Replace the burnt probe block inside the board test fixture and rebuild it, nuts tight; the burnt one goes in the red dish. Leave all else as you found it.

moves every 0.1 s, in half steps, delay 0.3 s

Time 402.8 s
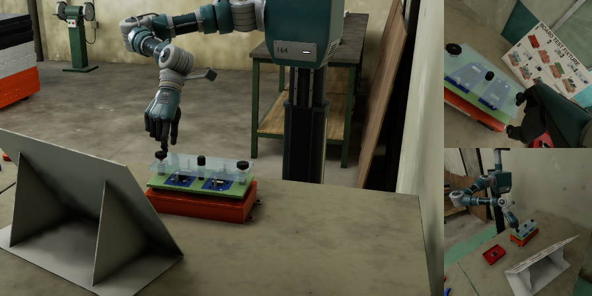C522 R470629565500600501472500404029t515515624i516574625m506543574r490541566l479540559e439574661

R515500476i499511501
R505500474
R491498475i499511500
R480498484i498510499
R472498494e497492507
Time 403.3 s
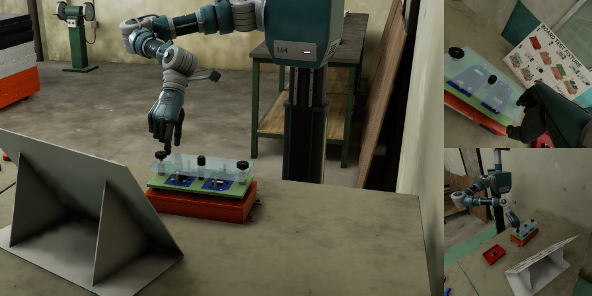C522 R473630562500600501472501404030t515515624i515575625m506543574r490541566l479540559e440575657

R470498504i498503500e497490513
R472498514i498498500e496490519
R480498521i499495500
R489500525i500492500
R501500526i500490500
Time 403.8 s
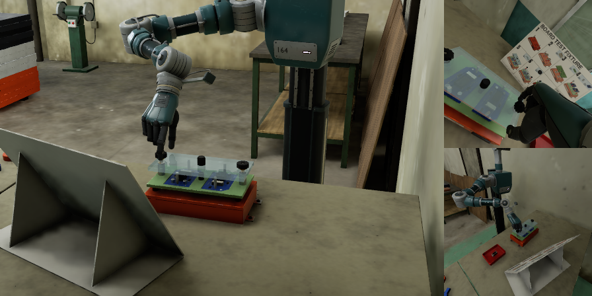C522 R469630558500600501473500404036t515515624i515588625m506543574r490541566l479540559e440574656

R513500524i501488500
R522500518i502487500
R533500509i503488500
R539500500i503491500
R539500490
